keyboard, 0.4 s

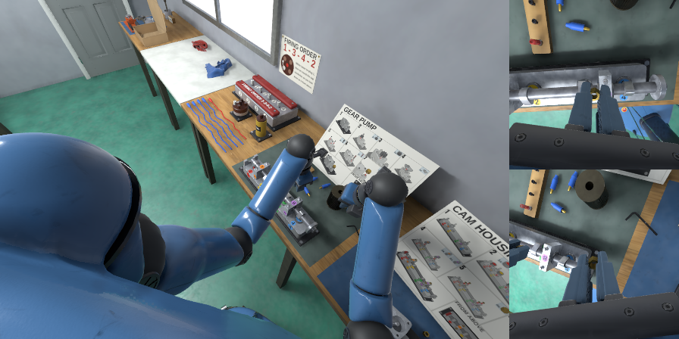R 285 611 348, 2 93 36, 87 16 -47, 12. L 158 668 460, 14 99 10, 32 5 -94, 12. Base. Camera 846, 0 78 63, 100 0 0

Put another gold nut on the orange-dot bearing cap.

R> a56 f22 w49 k6 q8 j1 x12 L> a50 r9 w81 q15 j3 x12
